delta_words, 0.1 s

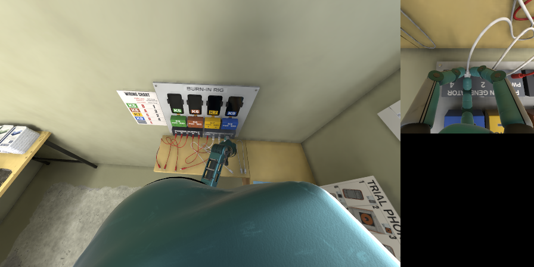R 161 754 422, 5 64 77, -84 -39 38, 12, tips 0 -13 152, 13 7 151, -13 8 151. Base. Head -30 57. Camera 855, 0 84 54, 100 0 0

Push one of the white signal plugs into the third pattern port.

R right 0 tipaway 0 close 12t500511495i487493493m510494494 B500500500
